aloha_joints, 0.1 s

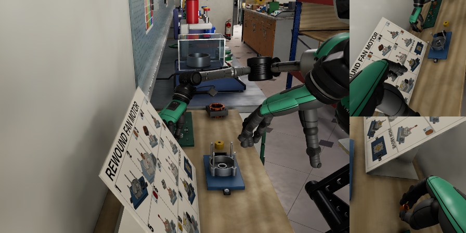R joints 81 45 -72 86 91 -53 -20, 612 -118 900, 6 9 -99, 58 80 11, 7, tips 15 34 124, 25 56 126, 6 57 125, -10 42 56, -22 42 51. L joints 128 91 -88 122 113 -78 -9, 400 282 1094, 1 -1 -100, -71 71 -1, 96, tips 15 12 123, 21 -106 124, 4 -106 125, -13 -107 122, -28 -104 102. Torso joints 210. Base. Camera 573 762 1363, 3 -92 -39, -100 -2 -3
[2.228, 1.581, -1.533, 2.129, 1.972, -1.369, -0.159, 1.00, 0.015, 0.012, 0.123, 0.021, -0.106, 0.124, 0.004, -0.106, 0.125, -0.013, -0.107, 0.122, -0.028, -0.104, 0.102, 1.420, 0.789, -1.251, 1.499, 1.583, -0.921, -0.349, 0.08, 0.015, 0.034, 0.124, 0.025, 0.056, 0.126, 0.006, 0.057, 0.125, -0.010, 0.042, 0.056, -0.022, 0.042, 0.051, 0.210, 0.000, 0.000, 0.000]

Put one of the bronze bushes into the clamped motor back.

[2.226, 1.583, -1.534, 2.131, 1.972, -1.368, -0.161, 1.00, 0.015, 0.012, 0.123, 0.021, -0.106, 0.124, 0.004, -0.106, 0.125, -0.013, -0.107, 0.122, -0.028, -0.104, 0.102, 1.468, 0.803, -1.255, 1.563, 1.628, -0.966, -0.354, 0.00, 0.016, 0.046, 0.120, 0.023, 0.050, 0.124, 0.006, 0.053, 0.123, -0.011, 0.042, 0.057, -0.021, 0.041, 0.052, 0.211, 0.000, 0.000, 0.000]
